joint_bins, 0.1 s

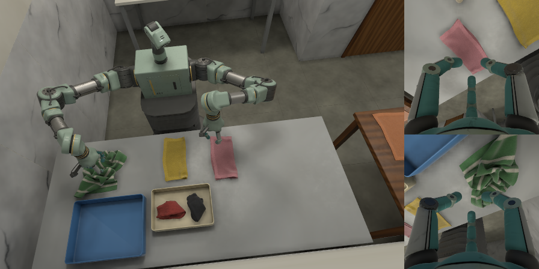R joints 126 50 -118 91 -103 109 -31, 504 -338 1000, 0 0 -100, -86 -52 0, 44, tips 0 -30 147, 26 15 147, -26 15 147. L joints 108 49 -78 119 -123 130 -75, 428 227 1029, 16 1 -99, -17 -99 -3, 40, tips 0 28 147, 25 -14 147, -24 -14 147. Torso joints 264. Base. Camera 953 177 2029, -48 -1 -88, 9 99 -5

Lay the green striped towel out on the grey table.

128 128 127 125 128 127 112 79 128 128 128 128 128 128 128 128 128 128 128 128 128 128 128 128 72 128 128 128 128 128 128 128 128 128 128 128 128 128
